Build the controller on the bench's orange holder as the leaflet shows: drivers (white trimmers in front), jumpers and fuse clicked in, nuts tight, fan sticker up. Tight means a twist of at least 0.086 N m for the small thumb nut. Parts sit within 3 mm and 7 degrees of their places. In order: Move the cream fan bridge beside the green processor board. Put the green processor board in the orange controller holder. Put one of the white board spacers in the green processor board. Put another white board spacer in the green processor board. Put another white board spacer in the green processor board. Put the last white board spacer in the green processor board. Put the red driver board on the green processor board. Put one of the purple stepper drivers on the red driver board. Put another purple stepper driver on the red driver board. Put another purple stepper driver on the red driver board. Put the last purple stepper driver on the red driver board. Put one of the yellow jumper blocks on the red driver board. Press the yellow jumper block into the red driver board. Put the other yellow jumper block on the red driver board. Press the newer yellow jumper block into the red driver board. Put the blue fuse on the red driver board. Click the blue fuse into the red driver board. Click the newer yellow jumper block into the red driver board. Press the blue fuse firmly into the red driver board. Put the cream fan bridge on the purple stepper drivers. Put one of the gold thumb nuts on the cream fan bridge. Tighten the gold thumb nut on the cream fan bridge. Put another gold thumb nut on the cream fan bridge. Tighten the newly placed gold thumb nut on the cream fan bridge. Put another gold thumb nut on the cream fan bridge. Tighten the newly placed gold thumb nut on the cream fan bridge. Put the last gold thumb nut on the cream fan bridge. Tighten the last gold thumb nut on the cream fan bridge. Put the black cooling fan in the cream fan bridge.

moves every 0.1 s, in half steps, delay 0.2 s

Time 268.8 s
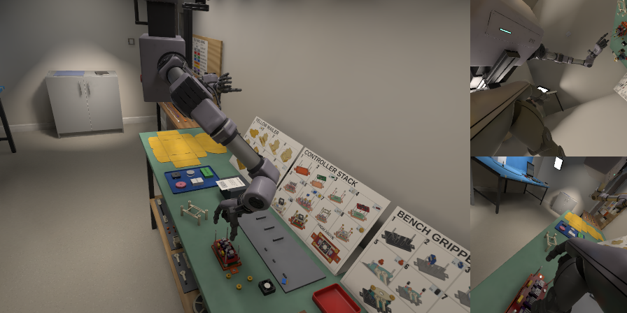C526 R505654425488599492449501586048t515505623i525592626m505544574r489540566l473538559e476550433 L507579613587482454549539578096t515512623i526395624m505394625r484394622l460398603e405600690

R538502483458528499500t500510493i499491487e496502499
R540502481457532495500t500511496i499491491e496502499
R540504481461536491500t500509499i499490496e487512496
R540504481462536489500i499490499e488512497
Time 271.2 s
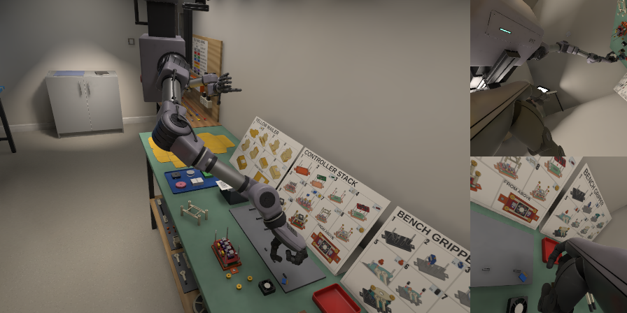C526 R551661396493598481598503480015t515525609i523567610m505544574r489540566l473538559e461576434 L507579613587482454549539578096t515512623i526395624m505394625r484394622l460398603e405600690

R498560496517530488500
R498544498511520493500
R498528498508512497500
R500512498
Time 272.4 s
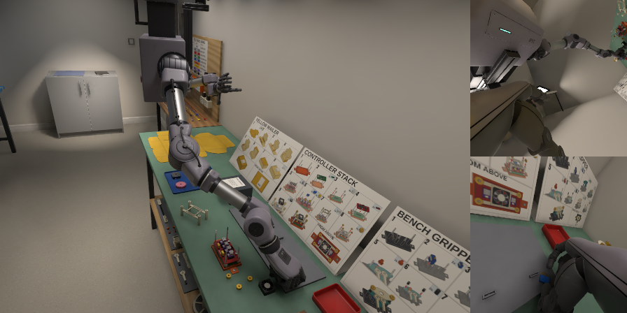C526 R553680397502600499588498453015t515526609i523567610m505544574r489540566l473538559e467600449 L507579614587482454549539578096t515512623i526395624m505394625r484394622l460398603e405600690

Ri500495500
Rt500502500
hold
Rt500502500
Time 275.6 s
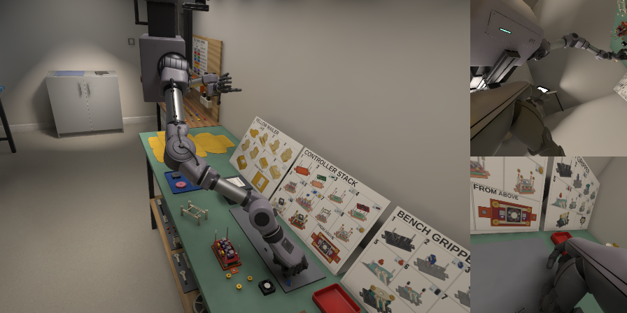C526 R557677407506600508584499445014t516526608i523567610m505544574r489540566l473538560e464599447 L507579613587482454549539578096t515512623i526395624m505394625r484394622l460398603e405600690

R493502489507564493500
R493500489507564493500
R493500489505564491500
R493500489505566491500
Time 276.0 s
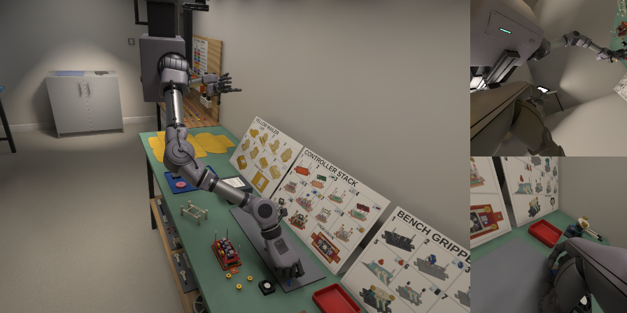C526 R555677405515599509549501413015t516526608i523567610m505544574r489540566l473538560e463603450 L507579614587482454549539578096t515512623i526395624m505394625r484394622l460398603e405600690

R493502491505566489500
R495500491503566490500
R493500491501566490500
R493500493499564490500
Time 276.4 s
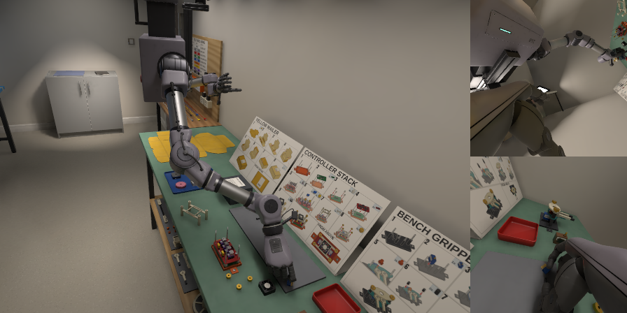C526 R554677402525597503503502400015t516526608i523567610m505544574r489540566l473538560e466607455 L507579613587482454549539578096t515512623i526395624m505394625r484394622l460398603e405600690

R495502495499554492500
R497502494499546494500
R498500496500534496500
R498500498498520496500
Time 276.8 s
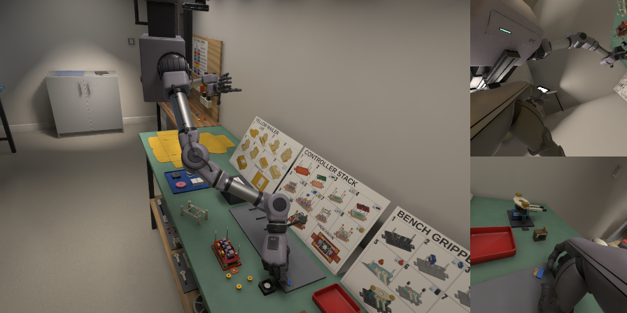C526 R553677400530595490460503408015t516526608i523567610m505544574r489540566l473538560e475610462 L507579613587482454549539578096t515512623i526395624m505394625r484394622l460398603e405600690

R498502498498510498500
hold
hold
hold
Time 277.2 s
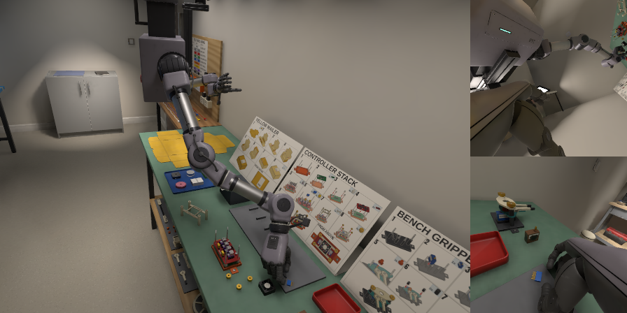C526 R553677400531594485448504415015t516526608i523567610m505544574r489540566l473538560e480611465 L507579613587482454549539578096t515512623i526395624m505394625r484394622l460398603e405600690

R507510491500498500500
R514518484502496500500
R517518488
R511514495t500502500i500498500
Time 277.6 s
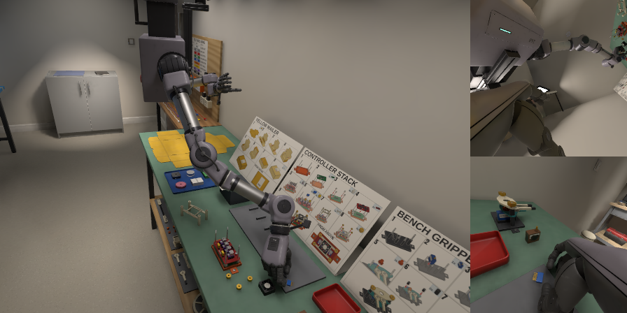C526 R554679398531594486449504414015t516526608i523567610m505544574r489540566l473538560e482610466 L507579613587482454549539578096t515512623i526395624m505394625r484394622l460398603e405600690

R504512500t500505500i500495500
R502508500t500505500
Ri500495500
Ri500495500
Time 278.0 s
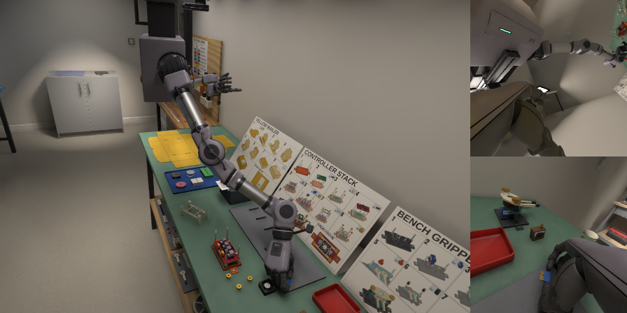C526 R556682397531594487450504414010t516529608i522564610m505544574r489540566l473538560e489609469 L507579614587482454549539578096t515512623i526395624m505394625r484394622l460398603e405600690

Rt500501500i500495500
Rt500498500i500499499
Rt500501499i500498498m500500498r500500498l500500498
R500500500t500502499i500498498m500500497r500500497
R500496500t501505499i500496499m500500497l500500497
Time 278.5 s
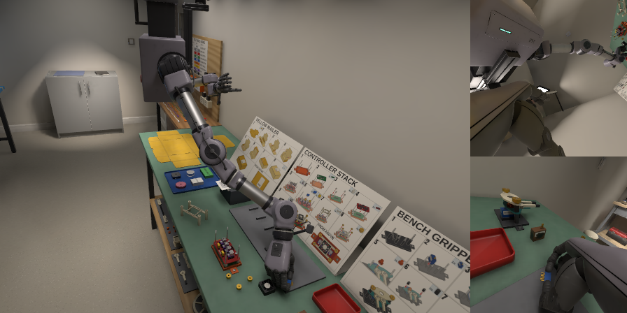C526 R556682397531594486450504414007t516530608i522559610m505544574r489540566l473538560e490608470 L507579613587482454549539578096t515512623i526395624m505394625r484394622l460398603e405600690

R500488500498496500500m500500497r500500497
R498482500494490501500m500500497r500500497l500500498
R496466502490470501500t500502499i500497499m500500497l500500498
R495454511487448506500m500500497r500501498l500501498
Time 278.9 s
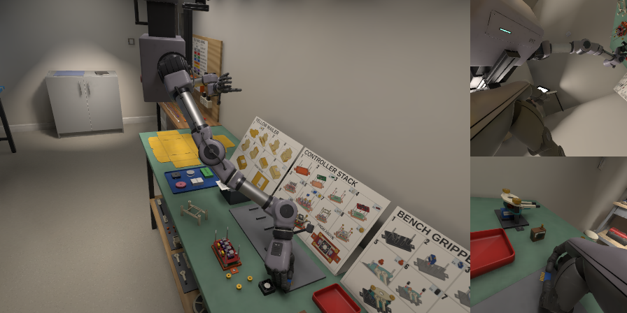C526 R556681397531594486451504413006t516531608i522559610m505544571r489540563l473538557e488609469 L507579614587482454549539578096t515512623i526395624m505394625r484394622l460398603e405600690

R493462521492440513500m500500499
R496478531501440522500
R497490539506440530500t500504499i500496499
R495494541508436533500i500496498m500500499
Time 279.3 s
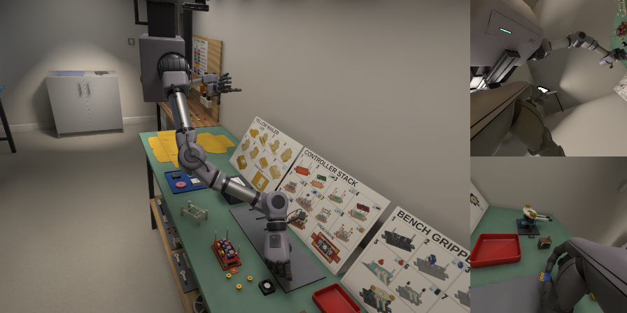C526 R554673399530595489480495402006t516530608i522559610m505544568r488541560l473538555e470609459 L507579613587482454549539578096t515512623i526395624m505394625r484394622l460398603e405600690

R493498541508438531500t501505499i500495498r500500499l500500499
R493498543508436531500t501506498m500500498
R493500543508438529500r500501498l500501498
R493500543509438527500m500501498
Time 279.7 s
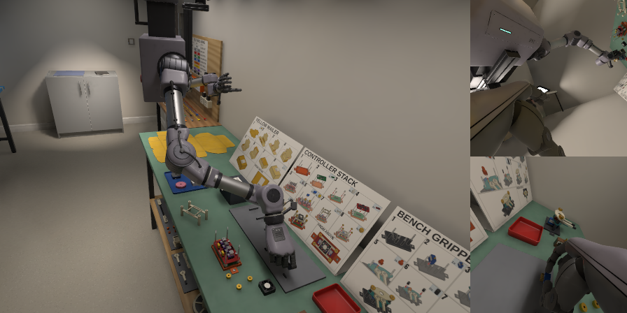C526 R553671409509600502527500404006t515530609i522558610m505544567r488541560l473539554e463604451 L507579613587482454549539578096t515512623i526395624m505394625r484394622l460398603e405600690

R491500545509436523500t501505498
R491500545507436521500
R489500546506436519500
R491500545508436517500
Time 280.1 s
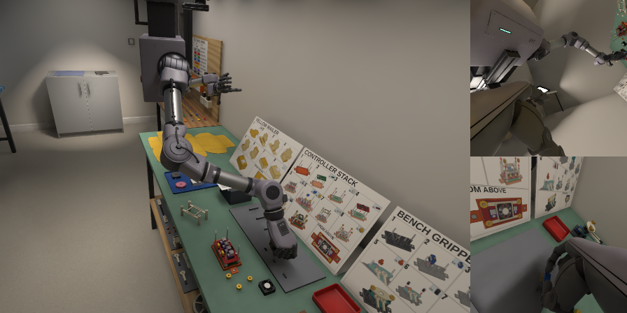C526 R550672418487599506566513426006t515531609i522558611m505545565r488542558l472540552e461599447 L507579613587482454549539578096t515512623i526395624m505394625r484394622l460398603e405600690

R491498545508438515500
R489500546507438511500
R487500546507436509500
R487500546507436507500
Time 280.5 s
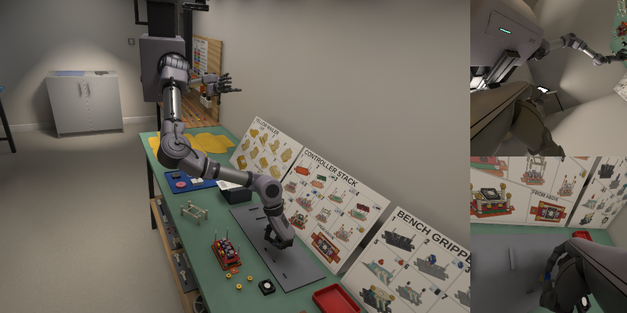C526 R547671428472596501590527465006t515531609i522558611m505545565r488542558l472540552e460596444 L507579613587482454549539578096t515512623i526395624m505394625r484394622l460398603e405600690

R487498546508436503500
R487500546508436501500
R486500546508438499500
R486500546508438497500
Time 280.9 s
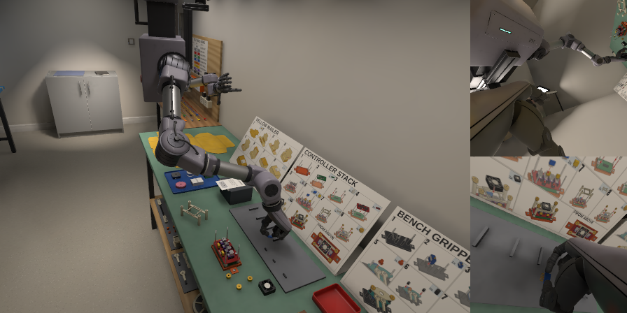C526 R545671438469595491594532512006t515531609i522558611m505545565r488542558l472540552e459592442 L507579614587482454549539578096t515512623i526395624m505394625r484394622l460398603e405600690

R485500544509438495500
R485498544509440493500
R484498546509440489500
R483500544511442489500
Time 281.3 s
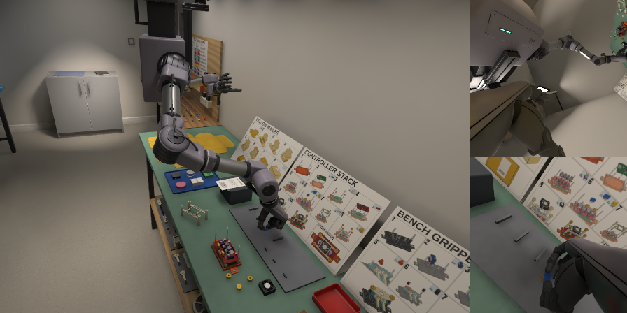C526 R542672448478596483579528555006t515531609i522558611m505545565r488542558l472540552e459589440 L507579613587482454549539578096t515512623i526395624m505394625r484394622l460398603e405600690

R483500544510442487500
R485498542512444482500
R483500540512450480500
R483500542511450478500
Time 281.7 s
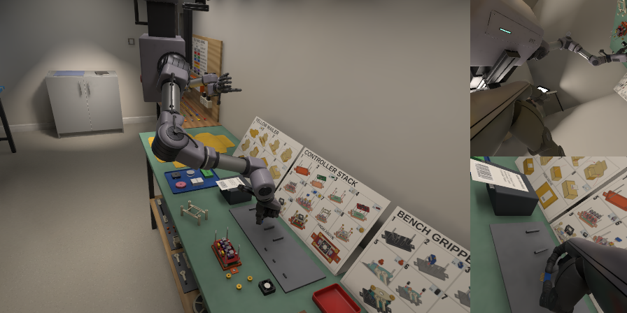C526 R539671458495598483549517586006t515531609i522558611m505545565r488542558l472540552e459586438 L507579613587482454549539578096t515512623i526395624m505394625r484394622l460398603e405600690

R483502540511454478500
R485500542513456476500
R483500542515458474500
R483502540515460474500
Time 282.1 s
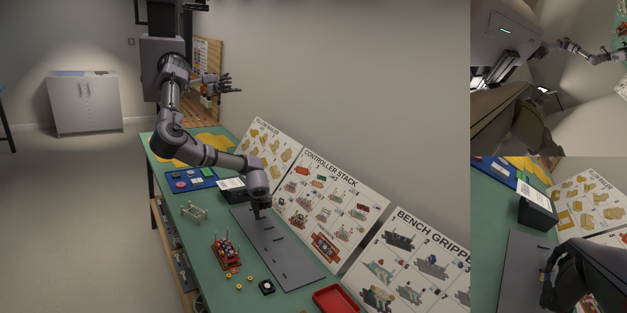C526 R536671467515599493516505599006t515531609i522558611m505545565r488542558l472540552e458583437 L507579614587482454549539578096t515512623i526395624m505394625r484394622l460398603e405600690

R483502540514464470500
R483502540514470470500
R484502536514474470500
R486504536515480472500
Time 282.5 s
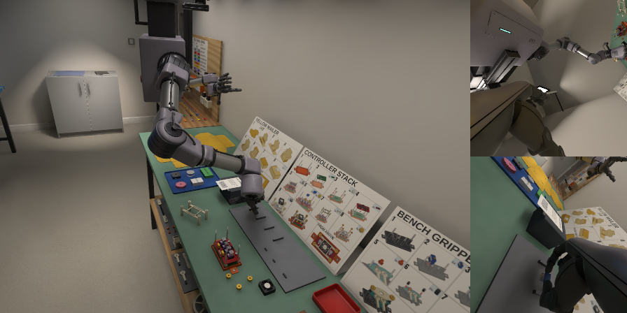C526 R533671477535593510486494599006t515531609i522558611m505545565r488542558l472540552e457582436 L507579614587482454549539578096t515512623i526395624m505394625r484394622l460398603e405600690

R487514528515490478500
R491522521514500484500t501504498
R496522513509504491500i500496498m500499501r500499501l500500501
R499518504506504497500t501504499m500499502r500499502l500499501
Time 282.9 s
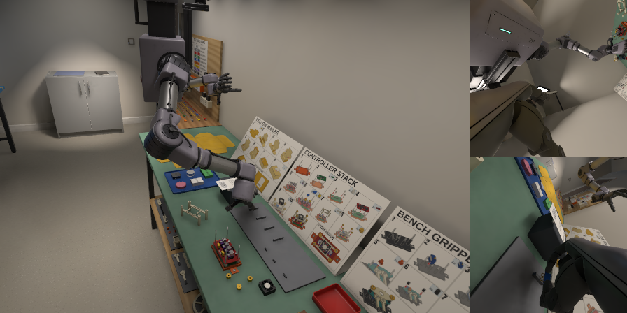C526 R531672485550582526470488595006t515531609i522558611m505545565r488542558l472540552e454585437 L507579613587482454549539578096t515512623i526395624m505394625r484394622l460398603e405600690

R500512500l500499502
Rm500500502
R500500500
hold
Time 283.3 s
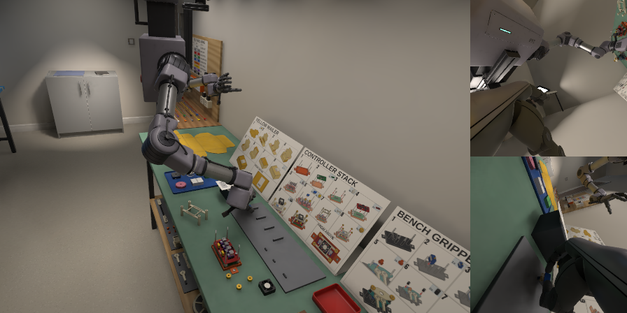C526 R530676487554579529472485595005t515531609i522558611m505544566r488541559l473539554e451591440 L507579613587482454549539578096t515512623i526395624m505394625r484394622l460398603e405600690

R500500500500500498500
R498506500501496492500
R496510502504490487500
R496510502503492490500
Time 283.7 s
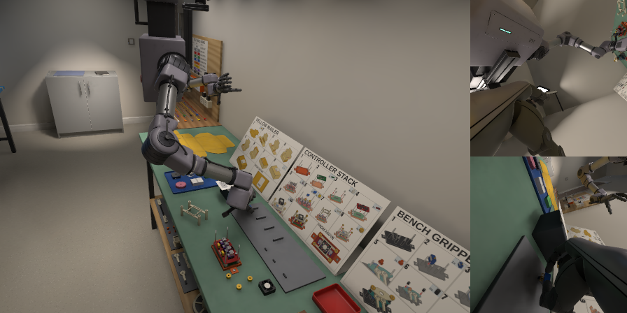C526 R530676487555578529472485595006t515531609i522558611m505544568r488541560l473539554e451591440 L507579613587482454549539578096t515512623i526395624m505394625r484394622l460398603e405600690

R498508500t501503498i500497498r500500501
R500506500500500500500t500501500i500499500r500500501
Rt500499500i500501500r500500499
Rr500500499
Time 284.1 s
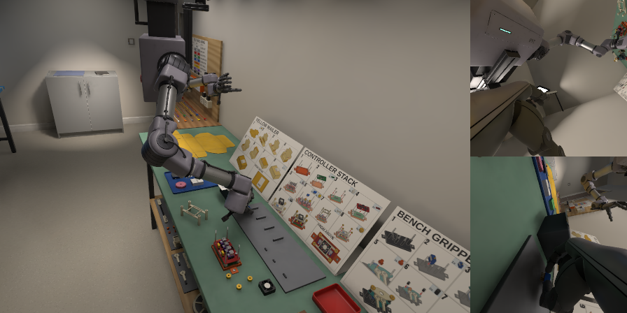C526 R529678487558575533467485593006t515531609i522559610m505544568r488541560l473539554e450593441 L507579613587482454549539578096t515512623i526395624m505394625r484394622l460398603e405600690

Rt500498501i500501500
Ri500502500
Rt500496500i500504500
Rt500494500i501508500m500500502r500499502l500500501
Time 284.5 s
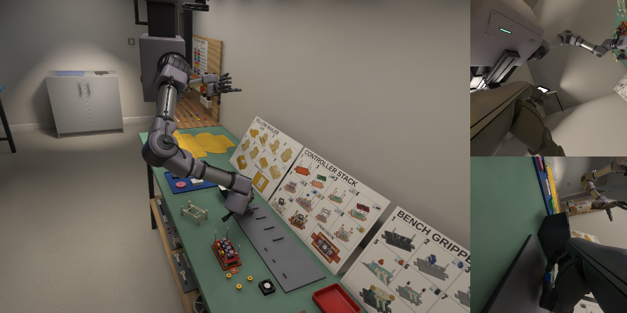C526 R530678487558575533467485593008t515529609i522560610m505544568r488541559l473539554e450594442 L507579613587482454549539578096t515512623i526395624m505394625r484394622l460398603e405600690

Rt500496499m500500504r500499504l500499503
Rt500499499i500504499m500500505r500499505l500499504
Rr500500504
Rt500501500m500500503r500500503l500500502
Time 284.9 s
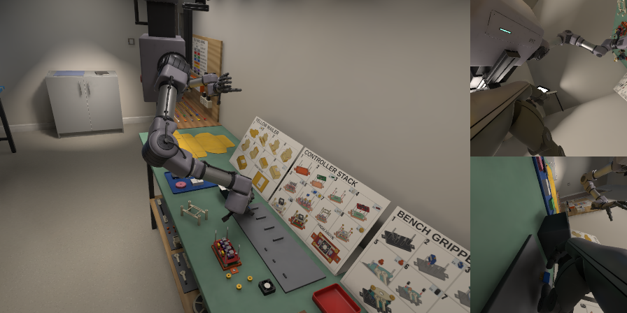C526 R530678487558575533467485593016t515524609i523567610m505544570r489540562l473538556e450594442 L507579613587482454549539578096t515512623i526395624m505394625r484394622l460398603e405600690

hold
Rl500500501
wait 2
R500492500e500492502 L500490500e500490498
R500476500e500476502 L500476500e500476498
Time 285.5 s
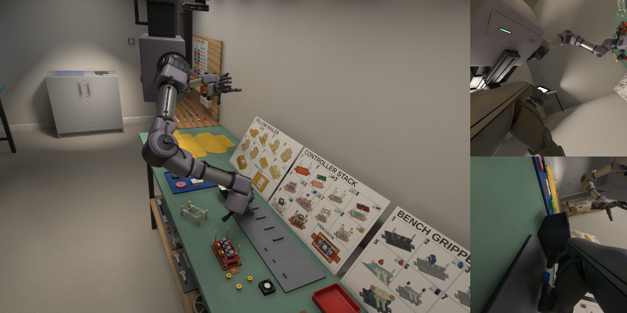C526 R530678487558575533467485593015t515525608i523567610m505544574r489540566l473538559e450594442 L507579613587482454549539578096t515512623i526395624m505394625r484394622l460398603e405600690

R500460500e500460498 L500460500e500460502
R500450500e503448494 L500450500e503452508
R500448500e503448494 L500450500e503450508
R500454500e502454498 L500456500e500456502
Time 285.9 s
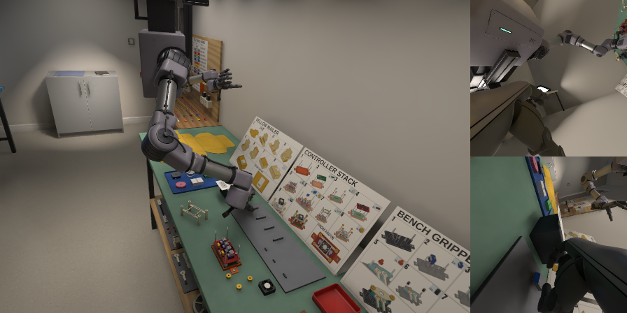C526 R530672487558575533467485593015t515525608i523567610m505544574r489540566l473538559e450589442 L507572613587482454549539578096t515512623i526395624m505394625r484394622l460398603e405595690

R500460500e500460502 L500460500e500460498
R500462500e500462502 L500460500e500460498
R500466500e499468506 L500466500e497464494
R500480500e497484510 L500480500e495478491
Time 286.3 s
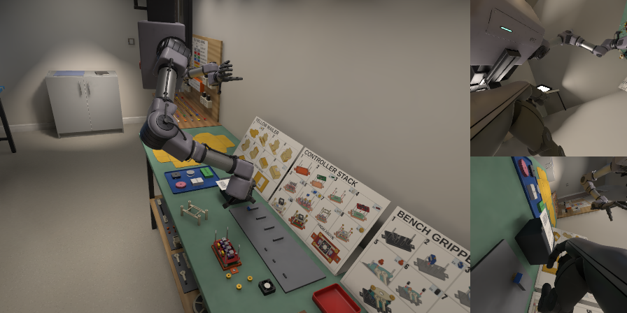C526 R530662487558575533467485593015t515525608i523567610m505544574r489540566l473538559e450578441 L507563614587482454549539578096t515512623i526395624m505394625r484394622l460398603e405585691

hold
L500500500
hold
hold
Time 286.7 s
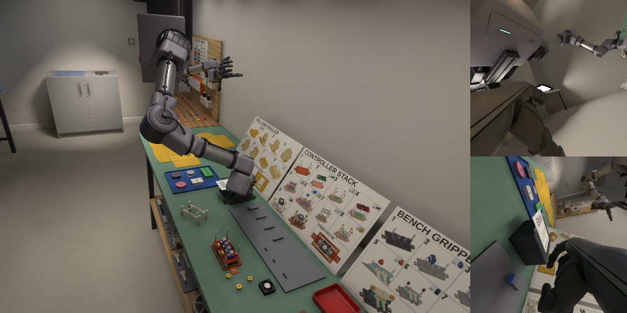C526 R530659487558575533467485593015t515525608i523567610m505544574r489540566l473538559e450574442 L507559614587482454549539578096t515512623i526395624m505394625r484394622l460398603e405580690

hold
Rt500500502i500501503
Rt500493509i501510511
Rt500479515i502524516
Rt500471513i503532511
Rt500472506i502526503
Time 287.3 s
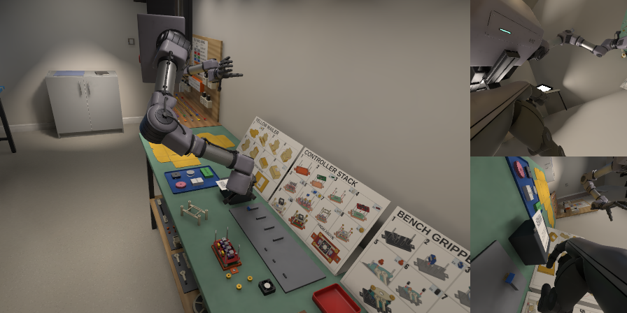C526 R530658487558575533467485593018t515524612i523570614m505544574r489540566l473538559e450574442 L507559613587482454549539578096t515512623i526395624m505394625r484394622l460398603e405581690

hold
Rt500491498
hold
hold
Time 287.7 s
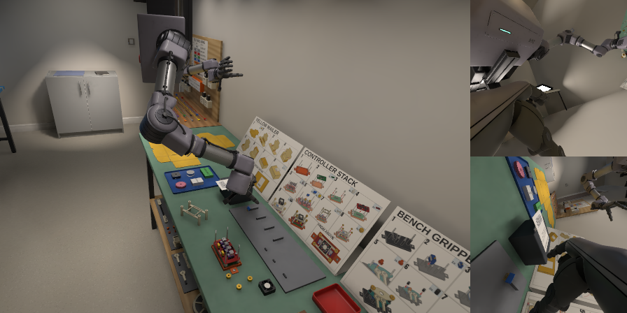C526 R530658487558575533467485593068t515492624i526604625m505544574r489540566l473538559e450574442 L507559613587482454549539578096t515512623i526395624m505394625r484394622l460398603e405581690

hold
hold
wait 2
R502490500499500504500t500508502i499494501
R504480501495500511500t500512502i499491501
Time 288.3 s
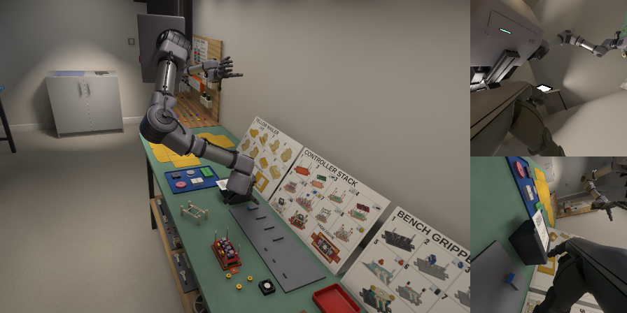C526 R530658487558575533467485593071t515488623i526605624m505544574r489540566l473538559e450574442 L507559613587482454549539578096t515512623i526395624m505394625r484394622l460398603e405581690

R506464501489502522500t500514501i499489501
R508450503484502532500t500513500i499490500
R513452504479502543500t500510500i499489500
R517464506476504549500t500510500i499489500
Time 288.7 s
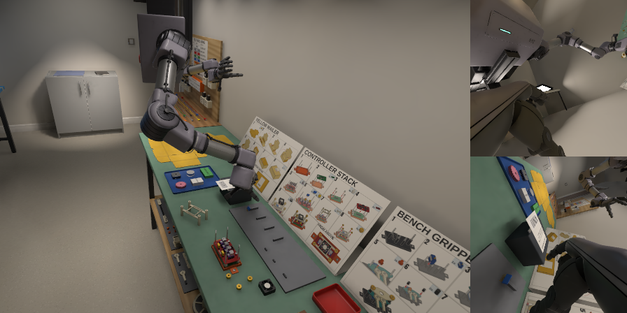C526 R530654487552581529469486594056t515499625i525596626m505544574r489540566l473538560e452569439 L507559614587482454549539578096t515512623i526395624m505394625r484394622l460398603e405581690

R517484508474506554500t500511500i499489500
R517502504472504554500t500511500i499489500
R517520504474504554500t500510500i499489500
R519536506475506556500t500508500i499489500
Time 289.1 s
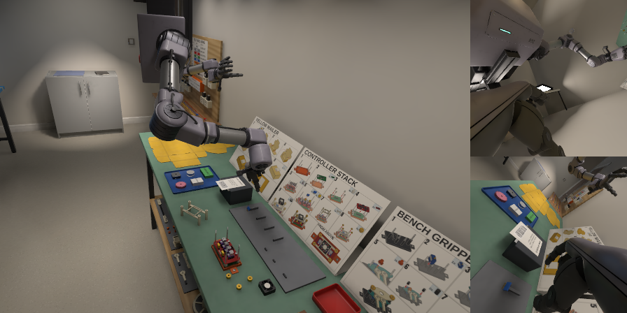C526 R532647487520597513474493596036t515512624i524582626m505544574r489540566l473538560e458573442 L507559613587482454549539578096t515512623i526395624m505394625r484394622l460398603e405581690

R517550506475504556500t500507500i499495500
R515562508476502553500t500502500i499495500
R513568510480502547500t500503500
R509568509485502538500t500502499i499495499
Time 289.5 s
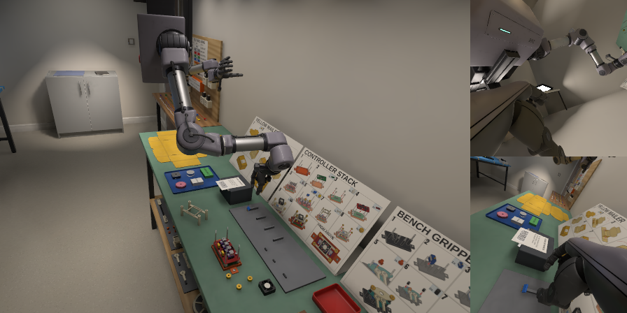C526 R534654487481598494479502598019t515523625i522569626m505544574r489540566l473538560e473595467 L507559613587482454549539578096t515512623i526395624m505394625r484394622l460398603e405581690

R505558507489500524500t500507498i499492498m500500497r500500497l500500498
R501550506494498513500t500499500i500499500m500499500r500500501l500499500
R499534504t500499501i500503501m500500501r500500501l500500501
R498522502t500498501l500500501
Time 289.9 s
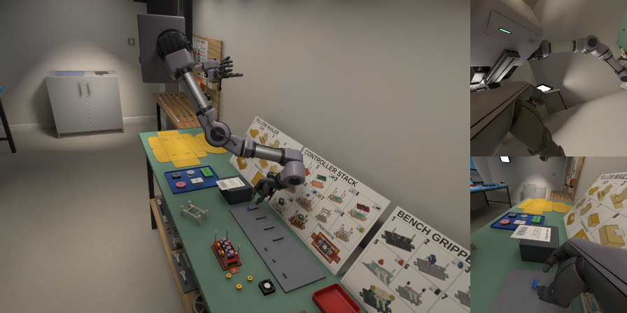C526 R535668487454588484480507598012t515527624i522564625m505544574r489540565l473538559e494596489 L507559613587482454549539578096t515512623i526395624m505394625r484394622l460398603e405581690

hold
hold
hold
hold
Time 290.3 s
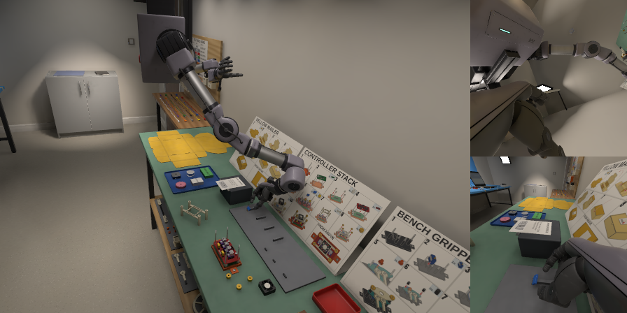C526 R535673488453586483479507598014t515526624i522567626m505544574r489540566l473538560e499594493 L507559613587482454549539578096t515512623i526395624m505394625r484394622l460398603e405581690

R486510498503502492500
R471518495506502483500
R467522494504500487500
R481516496503500496500t500502500i500497500
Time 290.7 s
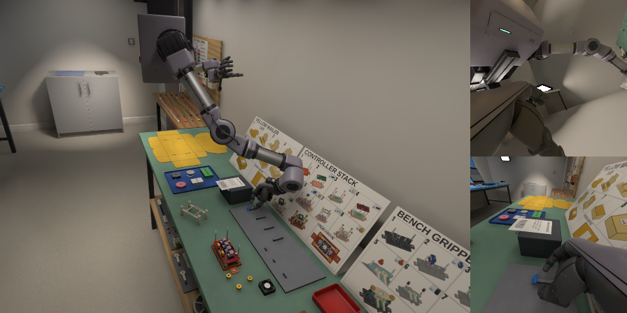C526 R534674487456589484480507598014t515526624i522567626m505544575r489540566l473538560e496596492 L507559614587482454549539578096t515512623i526395624m505394625r484394622l460398603e405581690

R496510499t500506500i499494500
R498506498
Rt500505500i499494500
Rt500502500i500498500
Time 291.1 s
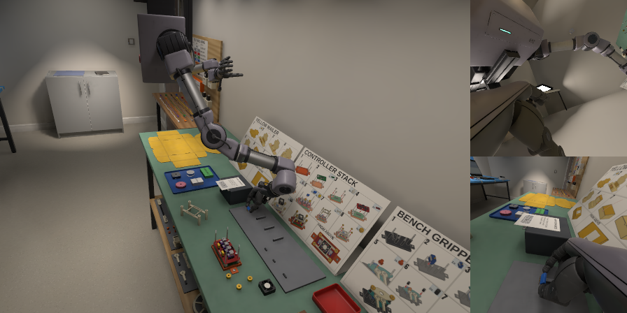C526 R530677487460591486480506598009t515529624i522563626m505544575r489540566l473538560e488599488 L507559613587482454549539578096t515512623i526395624m505394625r484394622l460398603e405580690

R500500500t501508498i499490497m500500499r500500499l500500499
Rt502517494i499482492m500500497r500500497l500500497
Rt503524491i498476489
Rm500500497r500500497
